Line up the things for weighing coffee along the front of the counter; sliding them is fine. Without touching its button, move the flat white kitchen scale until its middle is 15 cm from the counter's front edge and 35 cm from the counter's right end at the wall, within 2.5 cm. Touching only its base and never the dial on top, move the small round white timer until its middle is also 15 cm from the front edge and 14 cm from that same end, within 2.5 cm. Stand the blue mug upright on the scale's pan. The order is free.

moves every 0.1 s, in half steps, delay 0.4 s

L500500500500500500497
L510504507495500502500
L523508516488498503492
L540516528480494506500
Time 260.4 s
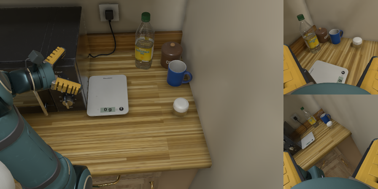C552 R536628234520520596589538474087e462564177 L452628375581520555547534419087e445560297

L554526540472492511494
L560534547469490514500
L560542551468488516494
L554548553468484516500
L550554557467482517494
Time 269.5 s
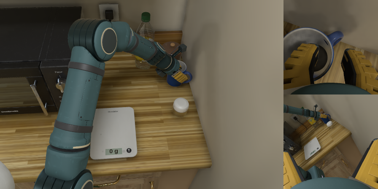C552 R536628234520520596589538474087e463564176 L545685428563574523531503405037e472594367

hold
hold
hold
hold
hold
hold
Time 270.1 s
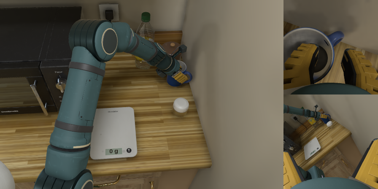C552 R536628234520520596589538474087e463564176 L545685429563574523531503405033e473595368

hold
hold
L491484491502502501500
L478468481502506501500
L457456464503508499500
L438458448501512498500
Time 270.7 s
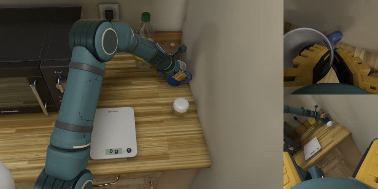C552 R536628234520520596589538474087e463564176 L545685429563574523531503405003e473595368

L428466437500514500500
L424472432500516500500
L423478429500516500500
L419482428500516500500
L421484424500518500500
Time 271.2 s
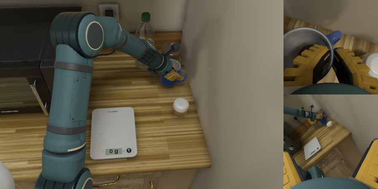C552 R536628234520520596589538474087e463564176 L534677420565574519524504403003e466586361

L423488425500518500500
L424494423499518502500
L425498421499518502500
L426504420500518500500
L428510419500516500500
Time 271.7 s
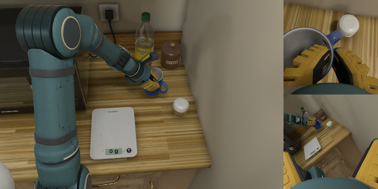C552 R536628234520520596589538474087e463564176 L513672400567574509510504401003e457574346

L426514420500516500500
L425514426500518500500
L426516433500516500500
L432514443500514500500
L447512454498512499500
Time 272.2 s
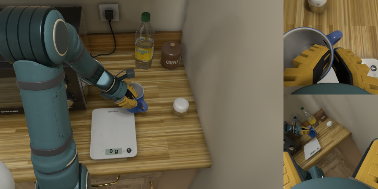C552 R536628234520520596589538474087e463564176 L494673379567574500495504400003e455567334

L464510469497510501500
L481506484
hold
hold
L500498500503500499500
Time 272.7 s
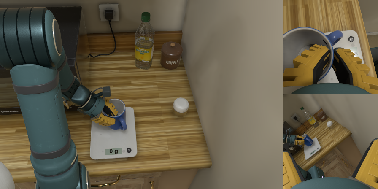C552 R536628234520520596589538474087e463564176 L477676364567574491482504402003e454565330

hold
hold
L499506502
L499516502
L500518500
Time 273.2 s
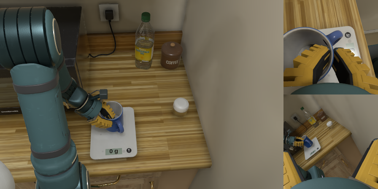C552 R536628234520520596589538474087e463564176 L475677363566574490481504402003e453565331

L500516500500500500529
L500510500
hold
hold
hold
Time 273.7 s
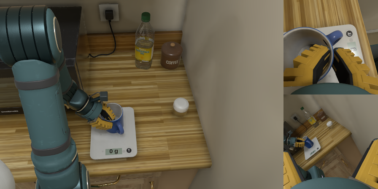C552 R536628234520520596589538474087e463564176 L475680363566574490481504402003e453567334

hold
hold
hold
hold
L500476500
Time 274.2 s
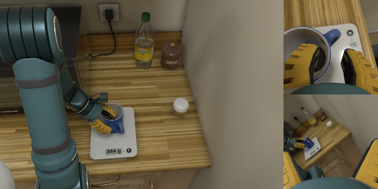C552 R536628234520520596589538474087e463564176 L475681363566574490481504402037e452567335

L504452500
L525436503501506498500e525476439
L548438510501516498500
L573462529499526497500
L587492544499534497500
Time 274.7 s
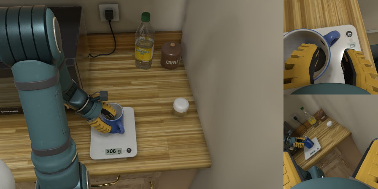C552 R536628234520520596589538474087e463564176 L475678363566574490481504402037e453567333

L588518561499538497500
L583532567498540499500
L577540571497538501500
L573546573499538502500
L567548572501538503500
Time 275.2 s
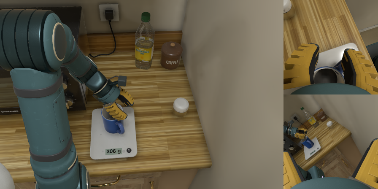C552 R536628234520520596589538474087e462564177 L492668370564573476460504408037e456565328

L567550572500538504500
L566548570500536504500
L563548566502538505500
L561544563505538504500
L559540557505536504500
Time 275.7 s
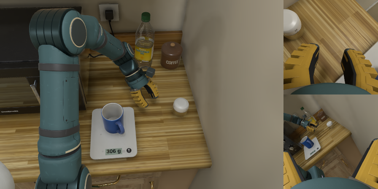C552 R536628234520520596589538474087e462564177 L512679389549574453430502429037e457582357

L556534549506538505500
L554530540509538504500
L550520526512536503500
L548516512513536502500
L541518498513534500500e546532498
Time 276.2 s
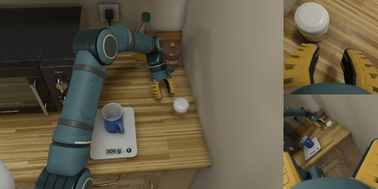C552 R536628234520520596589538474087e462564177 L530692407524577441408499461037e475612377

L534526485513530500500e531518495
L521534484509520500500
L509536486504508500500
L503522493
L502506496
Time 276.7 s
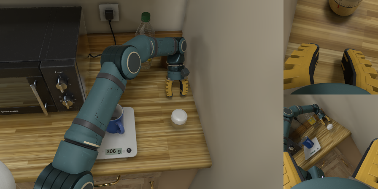C552 R536628234520520596589538474087e462564177 L541697410506583444401500489037e487623378

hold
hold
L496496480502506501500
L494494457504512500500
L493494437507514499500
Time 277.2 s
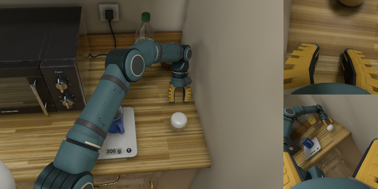C552 R536628234520520596589538474087e462564177 L544702407502585447400500496037e490625378

L493498428506516501500
L493504441504514500500
L496506458503512499500
L497504479
L499500493
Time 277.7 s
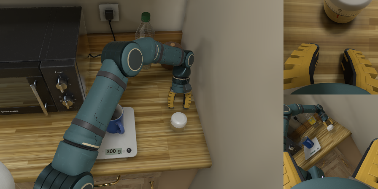C552 R536628234520520596589538474087e462564177 L542701397498587450400500504037e489617375

hold
hold
L500500491
L498500481
L495500478500504500500
L494500480499510502500
